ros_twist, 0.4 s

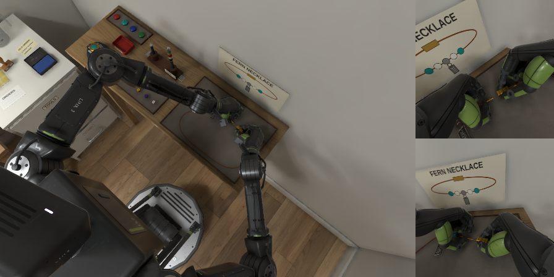R 563 -72 917, 14 70 -70, 98 -20 0, 1, tips 17 35 125, 16 57 126, 7 45 62, -10 43 56, -22 42 51. L 578 -20 899, -6 -25 -97, -97 23 0, 5, tips 18 -32 106, 18 -62 107, 7 -44 74, -10 -40 66, -21 -39 60. Base. Camera 244 -186 1795, 23 20 -95, 65 -76 -1

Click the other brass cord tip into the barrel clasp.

right_twist: {linear: {x: 0.000, y: 0.000, z: 0.000}, angular: {x: 0.00, y: 0.00, z: 0.00}}
right_gripper: {position: 0.000}
right_thumb: {thumb_x: 0.000, thumb_y: 0.000, thumb_z: 0.000}
right_index: {index_x: 0.000, index_y: 0.000, index_z: 0.000}
right_middle: {middle_x: 0.000, middle_y: 0.000, middle_z: 0.000}
right_ring: {ring_x: 0.000, ring_y: 0.000, ring_z: 0.000}
right_little: {little_x: 0.000, little_y: 0.000, little_z: 0.000}
left_twist: {linear: {x: 0.000, y: 0.000, z: 0.000}, angular: {x: 0.00, y: 0.00, z: 0.00}}
left_gripper: {position: 0.000}
left_thumb: {thumb_x: 0.001, thumb_y: -0.011, thumb_z: 0.001}
left_index: {index_x: 0.003, index_y: 0.018, index_z: -0.001}
left_middle: {middle_x: 0.000, middle_y: 0.000, middle_z: 0.000}
left_ring: {ring_x: 0.000, ring_y: 0.000, ring_z: 0.000}
left_little: {little_x: 0.000, little_y: 0.000, little_z: 0.000}
cmd_vel: {linear: {x: 0.000, y: 0.000}, angular: {z: 0.000}}
